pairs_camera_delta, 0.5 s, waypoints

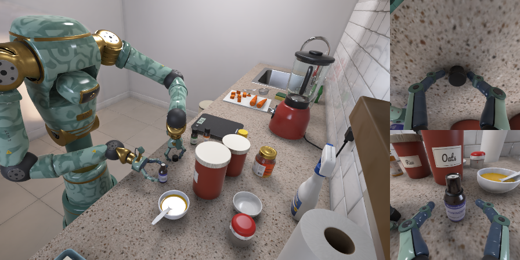R -110 137 669, 91 41 -7, -29 50 -82, 55, tips 0 -33 96, 0 33 97. L -76 106 770, -9 84 54, 89 -18 43, 29, tips 0 22 96, 0 -18 96. Camera 520, 9 -84 -54

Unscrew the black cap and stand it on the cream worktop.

R: position x=-38 y=-24 z=-1 rotation rx=+0.0 ry=+0.0 rz=+0.1 grip=+1 thumb thumb_x=+0 thumb_y=+0 thumb_z=+0 index index_x=+0 index_y=+0 index_z=+0 | L: position x=+0 y=-48 z=-26 rotation rx=-2.7 ry=+2.5 rz=-3.4 grip=+16 thumb thumb_x=+0 thumb_y=+6 thumb_z=+1 index index_x=+0 index_y=-9 index_z=+1
